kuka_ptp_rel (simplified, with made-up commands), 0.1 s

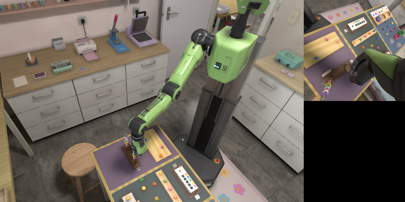R joints 51 -2 41 -90 -89, 625 -188 950, 4 -58 -82, 3 82 -58, 20, tips 15 30 124, 23 65 125, 6 65 125, -10 40 66. Torso joints 832. Base. Camera 1085 235 1925, -58 -42 -70, -62 79 5

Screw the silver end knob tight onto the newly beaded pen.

PTP_REL {A1 0.01, A2 -0.01, A3 0.05, A4 -1.84, A5 -10.80}
GRIP(19.8)
